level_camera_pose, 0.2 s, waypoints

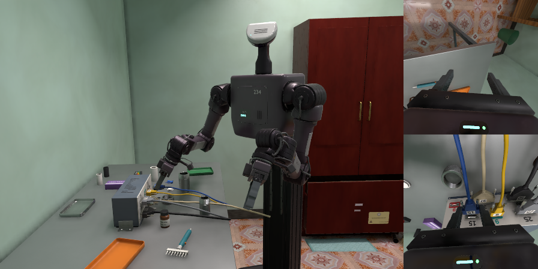R -207 465 1268, -50 87 1, -2 0 -100, 40. L 126 371 828, -37 83 -42, -4 -47 -88, 81. Base. Camera 566, -1 19 98, 100 3 0
R448616567450587501498500400040 L531593457463583458496453412081 B500500500

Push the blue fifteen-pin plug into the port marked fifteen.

R447616567450587501498500400030
